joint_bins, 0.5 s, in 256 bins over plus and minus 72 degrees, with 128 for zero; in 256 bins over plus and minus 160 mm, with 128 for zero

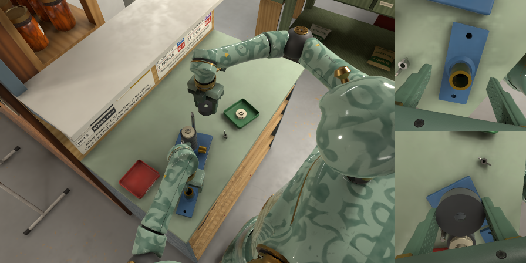R joints 92 29 -88 90 -128 111 -76, 500 -129 195, -1 0 -100, -98 -19 1, 57. L joints 56 29 -69 111 103 -126 52, 389 106 76, 1 0 -100, -91 -42 -1, 76. Torso joints 393. Base. Camera 126 295 942, 38 -37 -85, -76 -65 -5

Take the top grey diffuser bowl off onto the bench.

109 123 128 101 123 108 136 119 152 104 127 99 147 119 132 176 128 128 128 128
